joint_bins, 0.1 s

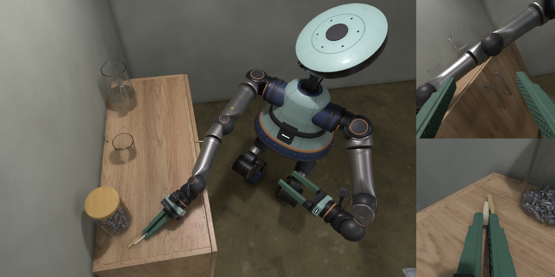R joints 89 0 -91 19 -149 34 65, 833 -187 12, 93 -20 -30, -21 -98 0, 7. L joints 57 33 -20 84 -48 89 -74, 439 113 130, -23 -97 -7, -88 24 -40, 80. Torso joints 68. Camera 938 129 917, -49 -34 -80, -59 81 1

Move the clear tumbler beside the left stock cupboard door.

128 127 128 126 128 129 129 0 128 128 128 128 128 128 128 255 128
